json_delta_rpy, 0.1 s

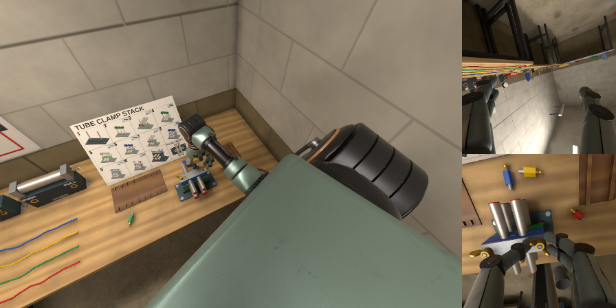R 491 -292 130, 0 0 -100, -45 -89 0, 20, tips 0 -19 146, 12 16 147, -12 19 147. L 303 502 133, 63 72 -29, -65 69 30, 126, tips 0 75 145, 12 -74 147, -12 -74 147. Base. Head -47 54. Camera 101 -53 824, 40 -43 -81, -73 -68 0

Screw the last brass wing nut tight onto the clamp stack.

{"right": {"position": {"x": 0.0, "y": -0.5, "z": -0.1}, "rotation": {"roll": 0.1, "pitch": -0.2, "yaw": -2.7}, "grip": 0.04}}
